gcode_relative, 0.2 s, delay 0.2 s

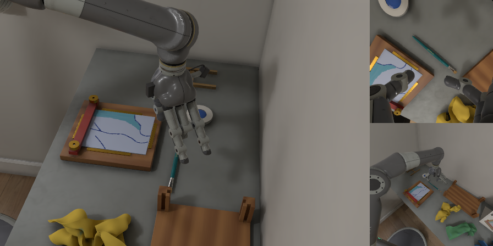R 719 -113 132, 0 -2 -100, 22 -98 2, 58, tips 0 -47 174, 30 125 157, 0 35 161, -30 123 158. Base. Camera 474 -864 905, 26 67 -69, 95 -30 6

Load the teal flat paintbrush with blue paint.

G91 G1 X9.9 Y-9.2 Z-17.3 A0.0 B0.0 C9.5 S46.6
M100 (thumb) 0.0 -6.0 7.6
M100 (index) 0.0 0.1 -1.1
M100 (middle) 0.0 -0.1 -0.9
M100 (ring) 0.0 0.2 -0.4
